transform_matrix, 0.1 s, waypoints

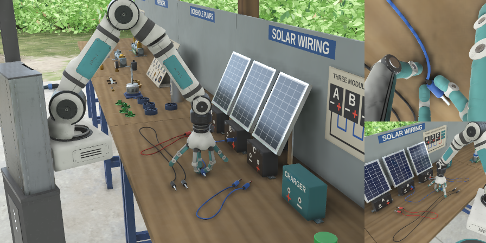R 486 -158 15, 2 6 -100, -37 -93 -6, 27, tips 0 -20 144, 103 -34 138, 14 17 145, -15 18 145, -107 -34 134. Base. Camera -403 -1512 719, 49 82 -31, 85 -52 -3
matrix: 0.930 -0.367 0.023 0.486 -0.368 -0.928 0.058 -0.158 0.000 -0.062 -0.998 0.015; gripper: 0.027; thumb: 0.000 -0.020 0.144; index: 0.103 -0.034 0.138; middle: 0.014 0.017 0.145; ring: -0.015 0.018 0.145; little: -0.107 -0.034 0.134
base: 0.000 0.000 0.000

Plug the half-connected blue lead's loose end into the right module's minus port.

matrix: 0.930 -0.367 0.023 0.486 -0.368 -0.928 0.060 -0.159 0.000 -0.064 -0.998 0.055; gripper: 0.024; index: 0.104 -0.034 0.137; middle: 0.013 0.017 0.145; ring: -0.013 0.017 0.145; little: -0.098 -0.032 0.141
